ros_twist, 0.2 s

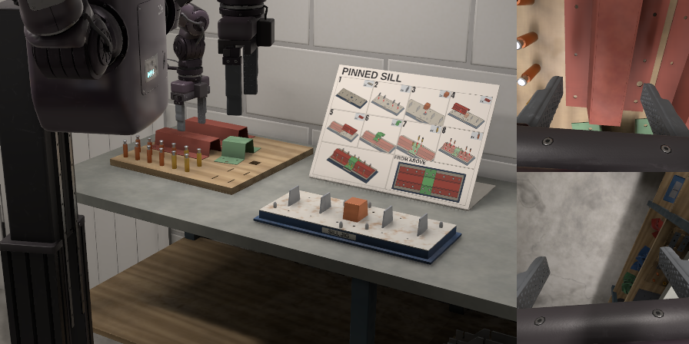R 349 -271 429, 0 0 -100, 0 100 0, 110. L 14 688 97, 0 0 -100, 41 91 0, 78. Base. Camera 593 -1474 746, -17 93 -33, 98 18 -1

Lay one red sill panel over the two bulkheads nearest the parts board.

right_twist: {linear: {x: 0.000, y: 0.000, z: 0.000}, angular: {x: 0.00, y: 0.00, z: 0.00}}
right_gripper: {position: 0.110}
left_twist: {linear: {x: -0.078, y: 0.066, z: -0.033}, angular: {x: 0.00, y: 0.00, z: 0.00}}
left_gripper: {position: 0.078}
cmd_vel: {linear: {x: 0.000, y: 0.000}, angular: {z: 0.00}}
